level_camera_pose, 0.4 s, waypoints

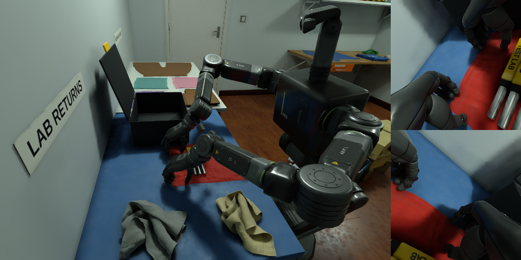R -59 560 700, -1 100 0, -98 -1 -19, 42, tips 12 18 123, 25 75 127, 1 76 124, -13 75 122, -27 76 109. L -29 560 540, 0 100 0, 95 0 -32, 40, tips 15 -19 125, 21 -74 125, 4 -74 125, -13 -75 122, -27 -77 109. Base. Camera 577, 3 53 84, 100 -5 0
R485640425499600500402499481042t500500500i500500500m500500500r500500500l500500500 L493640385500600500595500468040t500500500i500500500m500500500r500500500l500500500 B500500500

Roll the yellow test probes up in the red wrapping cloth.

R486640425500600500402500481042t502501501i496500499m500501500
